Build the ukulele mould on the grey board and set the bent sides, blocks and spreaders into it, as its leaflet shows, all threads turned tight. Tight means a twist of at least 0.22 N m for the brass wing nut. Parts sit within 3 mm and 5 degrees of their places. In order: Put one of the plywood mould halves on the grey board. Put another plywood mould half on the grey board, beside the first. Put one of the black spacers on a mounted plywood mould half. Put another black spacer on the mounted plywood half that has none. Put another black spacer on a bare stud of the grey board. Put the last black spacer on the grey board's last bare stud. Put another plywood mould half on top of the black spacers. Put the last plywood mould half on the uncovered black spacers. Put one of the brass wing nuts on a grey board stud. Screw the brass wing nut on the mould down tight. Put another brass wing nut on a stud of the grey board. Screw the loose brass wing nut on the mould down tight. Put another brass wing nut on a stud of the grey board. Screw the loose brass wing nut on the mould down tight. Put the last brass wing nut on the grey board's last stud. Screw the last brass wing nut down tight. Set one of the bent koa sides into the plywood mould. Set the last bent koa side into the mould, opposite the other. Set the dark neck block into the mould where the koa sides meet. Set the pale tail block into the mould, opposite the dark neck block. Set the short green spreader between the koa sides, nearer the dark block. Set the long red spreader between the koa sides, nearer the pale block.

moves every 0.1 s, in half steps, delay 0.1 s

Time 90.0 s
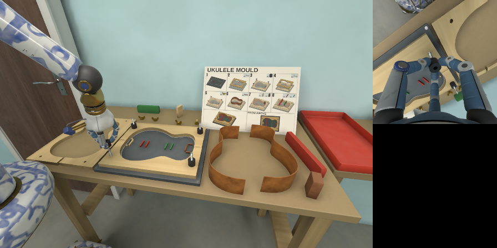C531 R418593378485597520471477593019t500483645i515508646m483509646e375476338

R500510500
R500512500
R498512499
R500512500
R501510498
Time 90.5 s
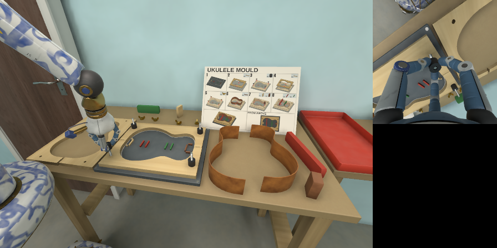C531 R418596378485597520471477593019t500483645i515508646m483509646e377477339

R501510498
R500510500e503504512
R500512500
R500512500
R501510498
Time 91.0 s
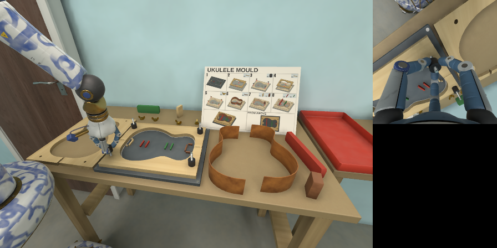C531 R418599378485597520471477593019t500483645i515508646m483509646e379478341

R500510500
R500512500
R500512500
R500510500
R500510500
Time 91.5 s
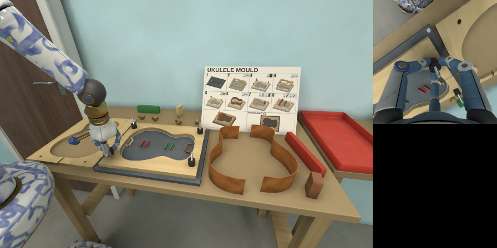C531 R418602378485597520471477593019t500483645i515508646m483509646e381479343

R500510500
R498508499
R498504499
R500502500
hold
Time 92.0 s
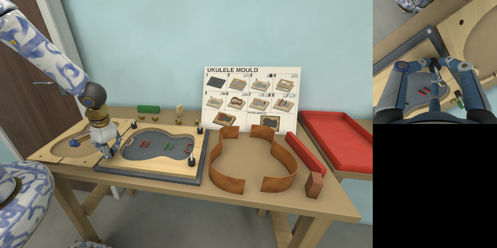C531 R418604378485597520471477593019t500483645i515508646m483509646e382479344

hold
R500500500t500508497i488494495m513493494
Rt500503499i496498498m505498498
R500498500t500499500i501500500m499500500
R500496500t500499500i501501500m499501500
R500488500t500498500i501501500m499501500
R500478500t500498500i502501500m499501500
